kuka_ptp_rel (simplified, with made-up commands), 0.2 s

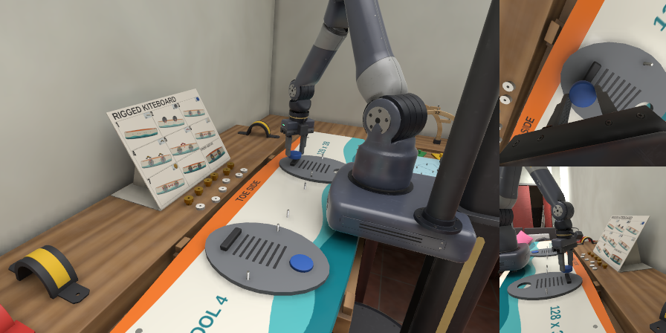R joints 36 38 110 1 32 6, 351 -208 72, 1 0 -100, -68 -74 -1, 47. Torso joints 594. Base. Camera 95 802 477, 36 -84 -42, -91 -41 3

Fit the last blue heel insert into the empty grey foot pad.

PTP_REL {A1 6.79, A2 -2.51, A3 5.79, A4 -0.38, A5 -3.19, A6 0.00}
GRIP(37.2)
